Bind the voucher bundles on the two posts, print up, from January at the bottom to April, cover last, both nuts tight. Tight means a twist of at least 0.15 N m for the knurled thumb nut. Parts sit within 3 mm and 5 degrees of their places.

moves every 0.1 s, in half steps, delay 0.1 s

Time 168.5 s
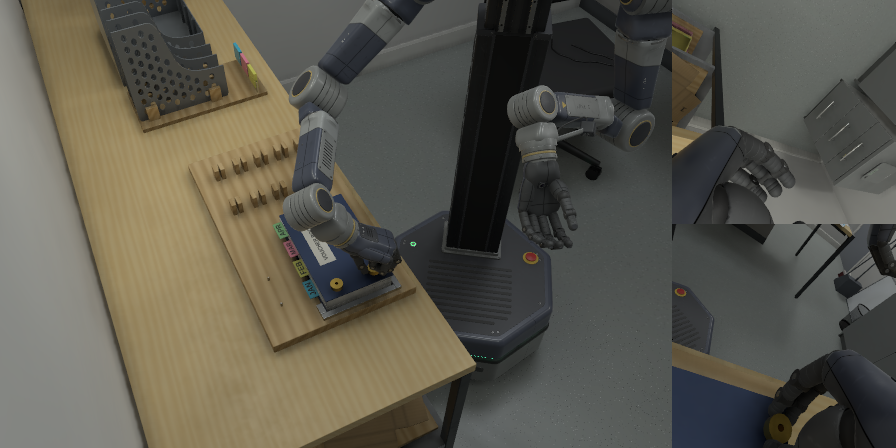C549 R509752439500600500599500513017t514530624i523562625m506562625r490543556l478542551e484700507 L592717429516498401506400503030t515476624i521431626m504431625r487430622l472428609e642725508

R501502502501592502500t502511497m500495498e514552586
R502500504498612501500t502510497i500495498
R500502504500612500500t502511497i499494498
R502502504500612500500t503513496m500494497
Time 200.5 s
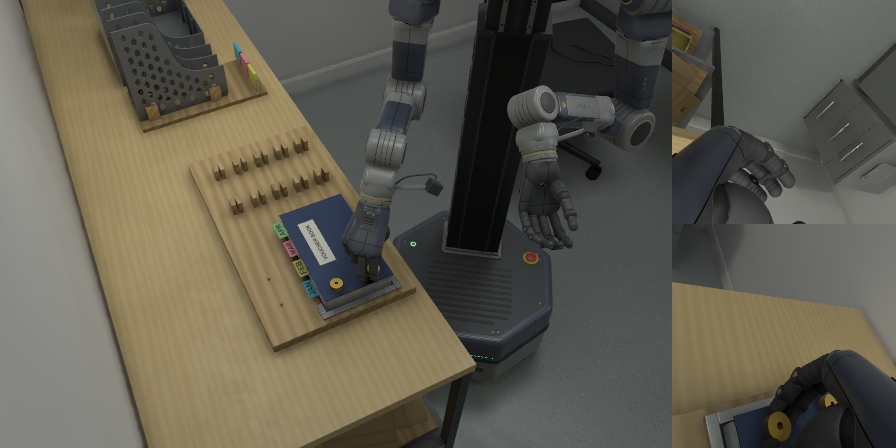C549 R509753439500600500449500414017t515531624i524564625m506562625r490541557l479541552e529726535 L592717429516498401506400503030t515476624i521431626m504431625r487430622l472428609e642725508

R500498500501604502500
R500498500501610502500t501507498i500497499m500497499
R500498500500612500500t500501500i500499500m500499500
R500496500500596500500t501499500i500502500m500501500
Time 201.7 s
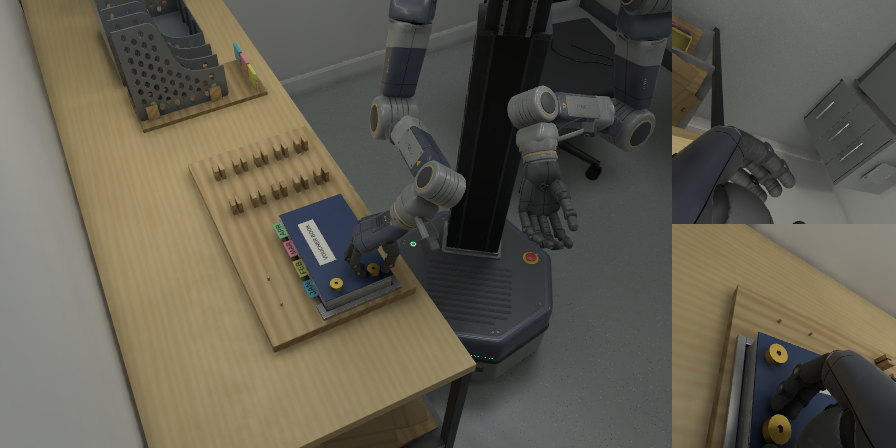C549 R509752439500600501402500478030t515525624i524569625m506570626r490540561l479539555e524724522 L592717428516498401507400503030t515476624i521431626m504431625r487430622l472428609e642725509

R503498505499394498500r500500502l500500502
R501498502497398499500r500500502
R498498501498402501500r500500502
R498498501498404501500r500500502l500500502
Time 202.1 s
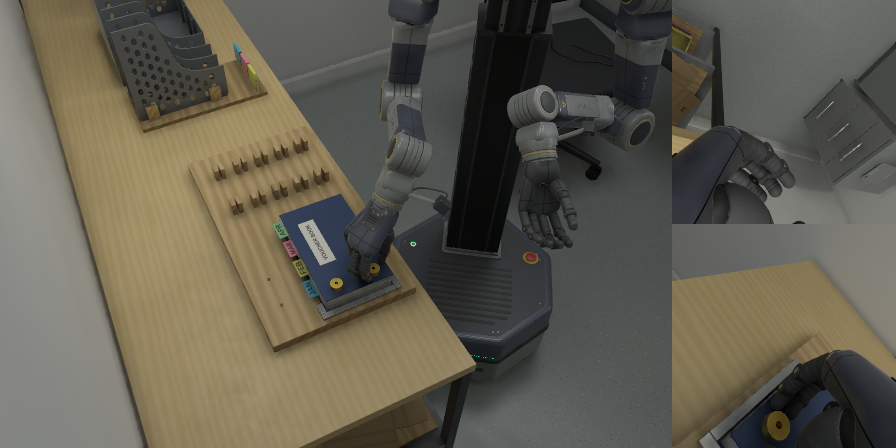C549 R509752439501600501446501416031t515524624i524570625m506570626r490540564l478539558e530726536 L592717429516498401506400503030t515476624i521431626m504431625r487430622l472428609e642725508

R499498503498404501500
R499498503498400501500
R499498503499396498500
R498498501499392498500l501500500
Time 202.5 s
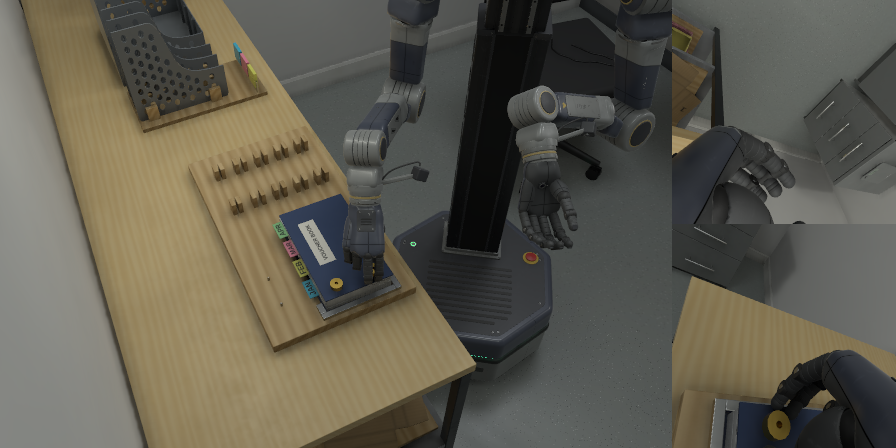C549 R509752439500600500516500401031t515524624i524570625m506570626r490540566l478539560e525725531 L592717429516498401506400503030t515476624i521431626m504431625r487430622l472428609e642725508

R500498500500390500500e416478442
R501498502500390500500
R499498503500392500500t500501500i500499500m500498499
R501498502499424498500t500509500i500491500m500495499
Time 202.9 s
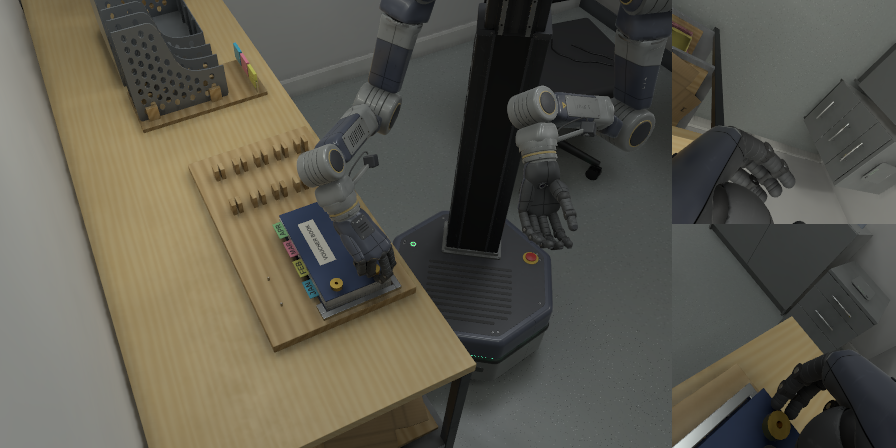C549 R508752439500600500583500444031t515524624i524570625m506570625r490540566l479539559e508719518 L592717429516498401506400503030t515476624i521431626m504431625r487430622l472428609e642725509

R501498502499468498500i500490500m500495500
R504498503500494500500t500504500i500501500m500496500
R502498504501504502500t500503500m501502500
R501500502501534502500t501503499i499495499m500499499
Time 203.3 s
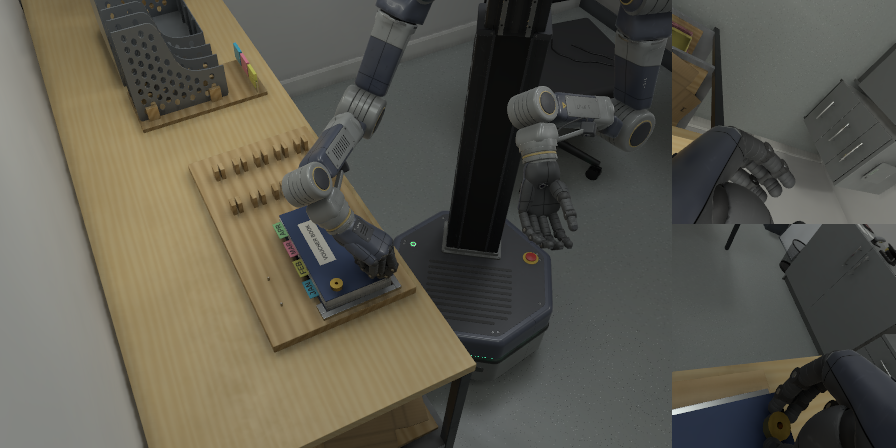C549 R508752439500600500594500466020t515531624i524566626m506566625r490540566l479539559e505717515 L592717429516498401507400503030t515476624i521431626m504431625r487430622l472428609e642725509

R501500502500570500500t501509497i499491498m500495498r500500497l500500498
R502500504500592500500i499491499
R502498504500598500500t502510497r500500497l501500497
R501498502500598500500t504510497r500500497
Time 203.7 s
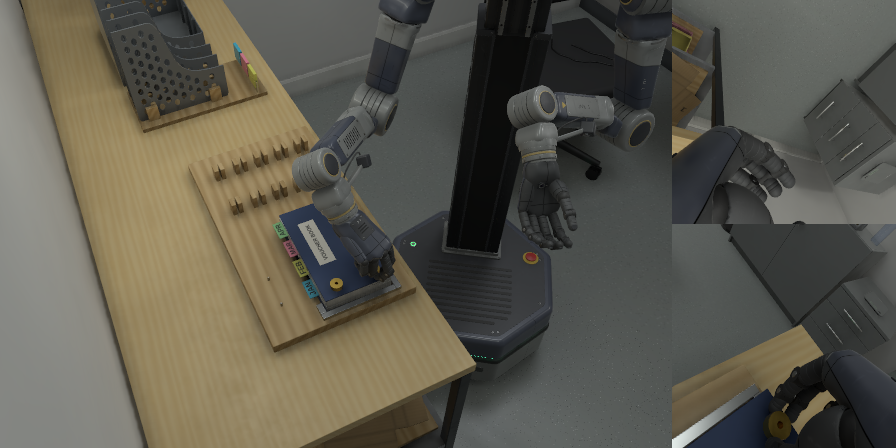C549 R509752440501600501564500423018t513532623i524564626m506566625r490540563l479539558e518724527 L592717429516498401506400503030t515476624i521431626m504431625r487430622l472428609e642725509

R500500500501598502500t504509498i498493498m500495499r500500497l501500498
R498500501501598502500r500500497l500500498
R499498503499596503500t505510497m500495498r500500497l500500498
R499498503498584501500t505513496i498492497m500494497l500500498
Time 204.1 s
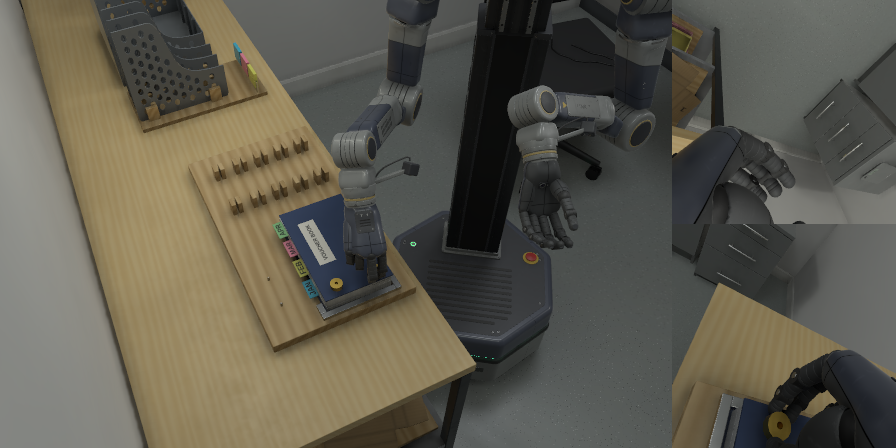C549 R509752439501600501496501400017t512532624i524564626m506565625r490540560l479539555e530726536 L592717429516498401507400503030t515476624i521431626m504431625r487430622l472428609e642725508

R498498501498568501500t506514496i498491497m500493497r500501498l500501498
R501498502500556500500t506512496m500497499l500501498
R501498502500552500500t508514496i498490497m500497499r499501498
R501498502500554500500t509515496r499501499l500501499
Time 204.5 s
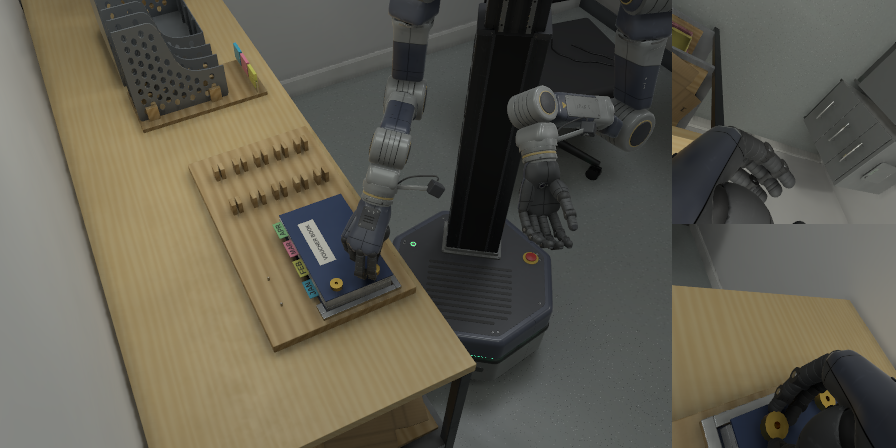C549 R509752440500600500449500414016t511533623i525564626m506563624r491541558l479540552e530726536 L592717429516498401506400503030t515476624i521431626m504431625r487430622l472428609e642725508

R501498502500554500500l500501499
R504498498500552500500t510515495i498489497m500499500r500502499
R504498498500552500500t509513496i498490497r500501499
R502498499500538500500t504506499i499496499
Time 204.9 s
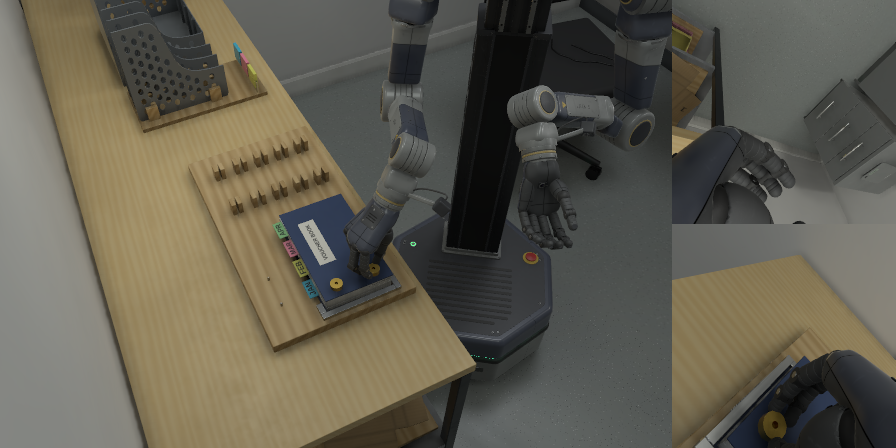C549 R509752440500600499420500440015t511533623i525564626m506561624r490542556l478541551e527725530 L592717429516498401506400503030t515476624i521431626m504431625r487430622l472428609e642725508

R502500499502518499500t501500500i500501500m500500499r500499501
R502500499502504499500t501498500i500502500m500501499
R502500499502498499500t502498500i500504500m500503500
R503500501500496500500t502497500i500505500m500504500
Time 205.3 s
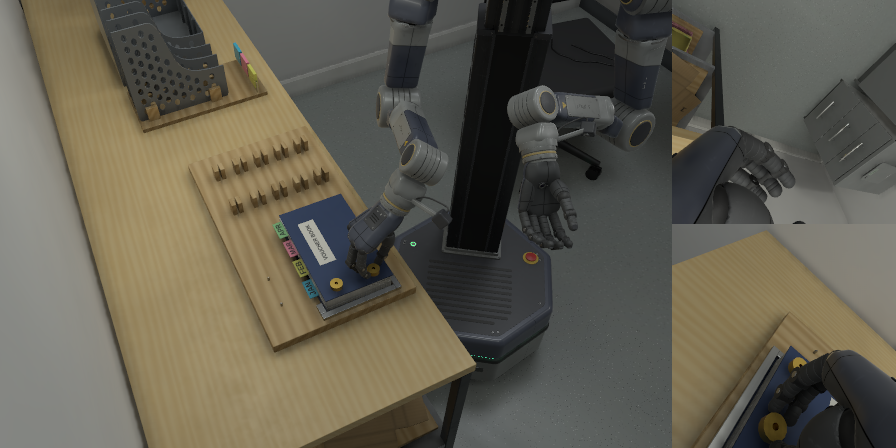C549 R509752440500600500413500450018t509531624i525566626m506562623r490541557l478541551e526725528 L592717429516498401506400503030t515476624i521431626m504431625r487430622l472428609e642725508

Rt503494500m500506501r500499502l500499501
Rt505494501i499502500r500499504l500498505
Rm500503502
Rt502499500r500501505
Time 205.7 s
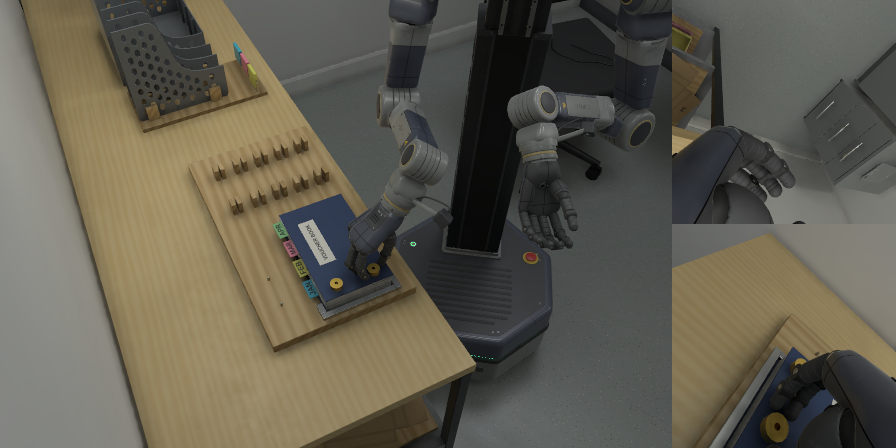C549 R509752439500600500414500449030t513524624i524570626m506568624r490540560l478540554e526725528 L592717429516498401506400503030t515476624i521431626m504431625r487430622l472428609e642725508

Rt501500500m500501501l501500502
Rr500501503
R502498504r500500502l500500502
Rl500500502
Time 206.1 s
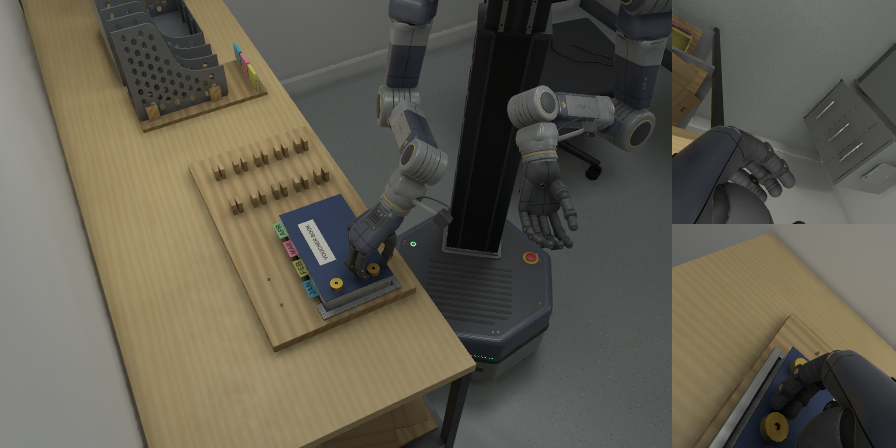C549 R509752440500600500414500449031t515524624i524570626m506570625r490541565l478539558e526725528 L592717429516498401506400503030t515476624i521431626m504431625r487430622l472428609e642725508

Rr500499501
Rr500499501
Rl501500501
Rt500506500i500494500m500495500
R500500500502502499500t500510500
R499500498t500505500i500494500m500495500
R500498500500502500500t500504500i500499500m500495500
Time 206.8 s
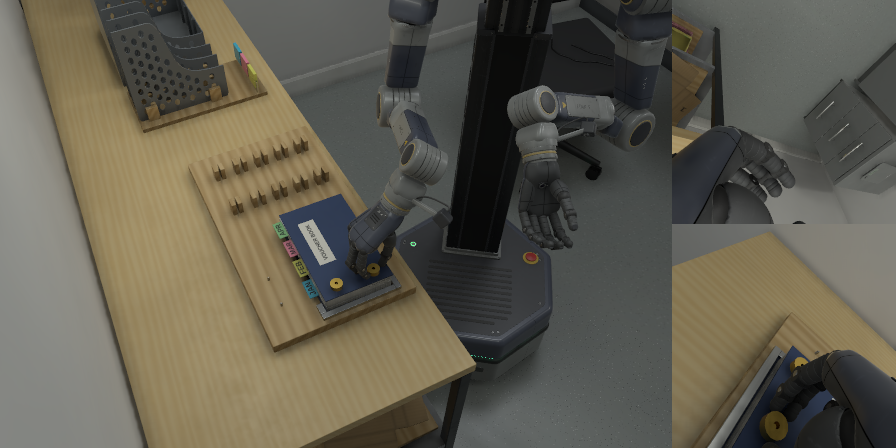C549 R509752440500600501413501450021t515530625i524566626m506565625r490540566l479539560e526725528 L592717429516498401506400503030t515476624i521431626m504431625r487430622l472428609e642725508

Rt501502499i500498499m500499499
R501498502500504500500t501510497i499494498m500497498r500500499l500500499
R500498500500506500500t502517494i499490497m499494497r500500497l500500497
R500498500498514501500t502520493i498489497m499492497
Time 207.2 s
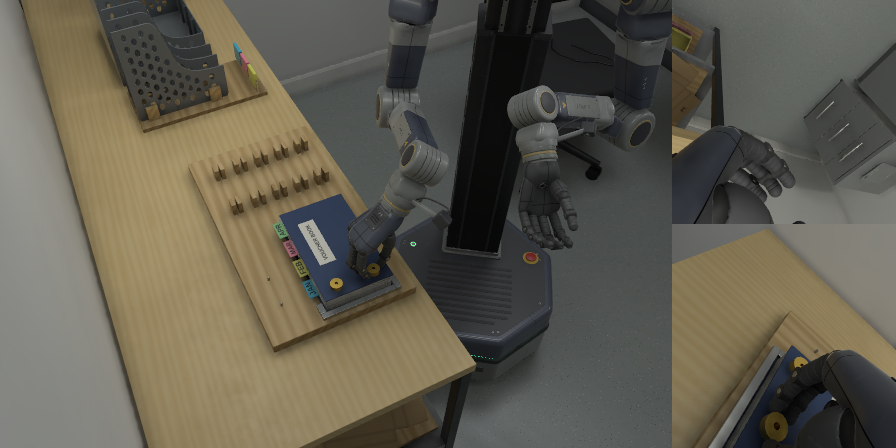C549 R509752439500600501412501452018t515530624i524565625m506563624r490540565l479539559e525725527 L592717429516498401506400503030t515476624i521431626m504431625r487430622l472428609e642725508

R500498500498522501500r500500497l501500497
R500498500500526500500m500495498r500500497e484494475
R500498500500526500500t504519494r500500497l500500498
R500498500500522500500r500500497l500500498
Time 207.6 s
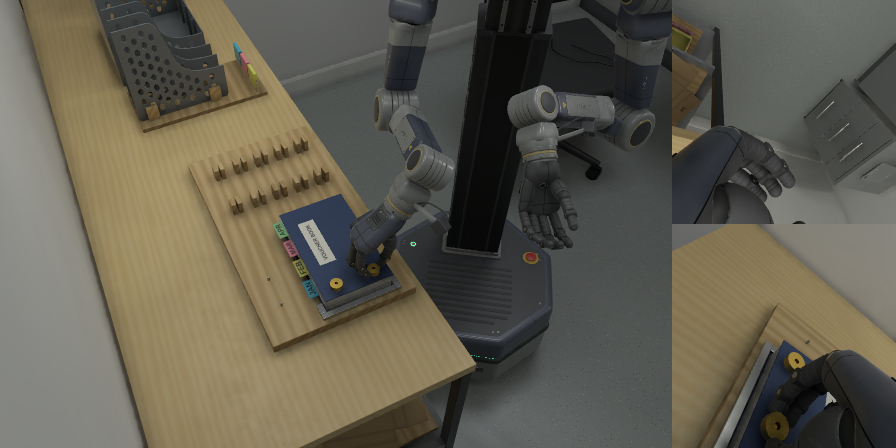C549 R509752439500600500406500466016t512532624i524564625m506561624r491540561l479539555e523724523 L592717429516498401507400503030t515476624i521431626m504431625r487430622l472428609e642725508

R500496500500520500500t506519494r500500497l500500498
R498496501500520500500
R498498501500518500500t508518494m500494498r499501498l500501498
R498498501500518500500
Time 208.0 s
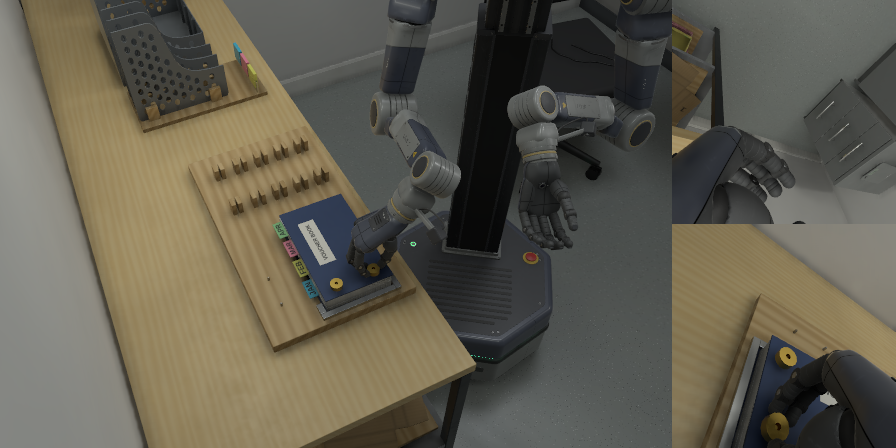C549 R509752439500600500402500481015t511532623i524563625m506561624r491540558l479540553e523723519 L592717429516498401507400503030t515476624i521431626m504431625r487430622l472428609e642725509

R498498501500518500500t506512497i499494498m500496499r500500499
R498498501500512500500t502503500i500499500m500499500r501499501l500499501
R500498500t500499500i500501500m500501500
R500498500500500500500t501498500i500503500m500503500r500500501
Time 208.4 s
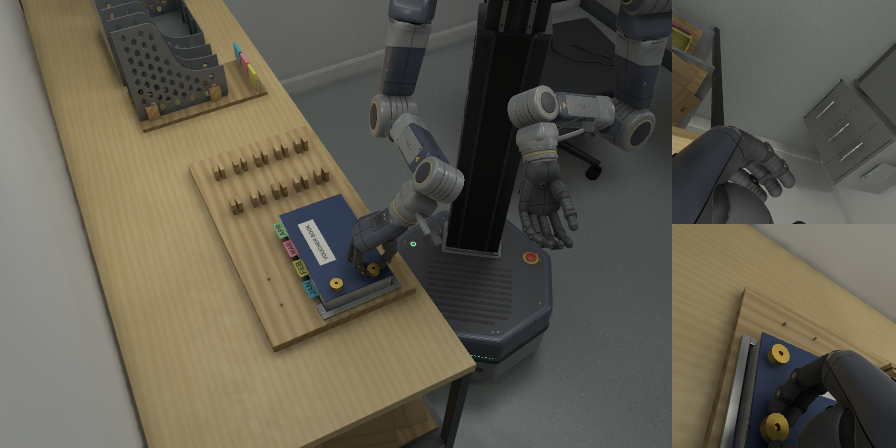C549 R509752439500600500400500490017t509530624i524563625m506561625r491540558l478540553e522722516 L592717429516498401507400503030t515476624i521431626m504431625r487430622l472428609e642725509

R501498502500496500500t501497500i500504500m500504500
Rt502495500i500505500m500506500r500500501l500500501
Rt504495500r500500502l500500503
Rt504497500r499501505
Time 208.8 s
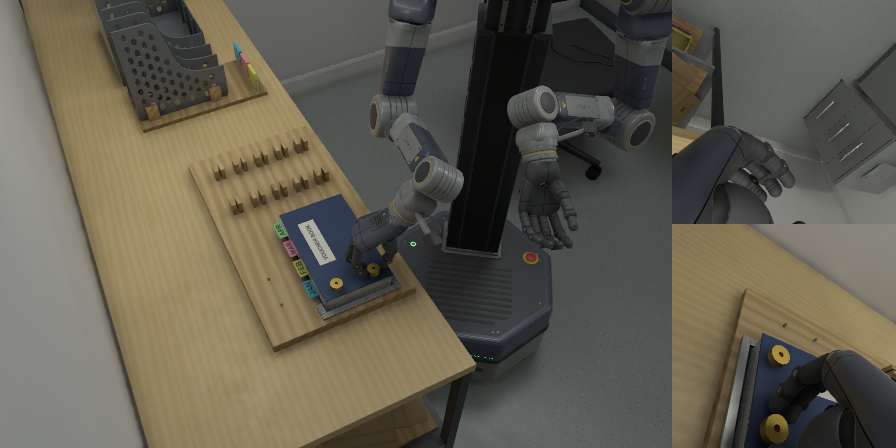C549 R509752439500600500401500489026t511526624i524568625m506567624r491540559l478539554e522722517 L592717429516498401506400503030t515476624i521431626m504431625r487430622l472428609e642725509

Rm500502501l500500503
R501500502500488500500r500501503l500500503
R501500502500450500500t501500500r500500502
R501500502497416499500r500500502l501500502
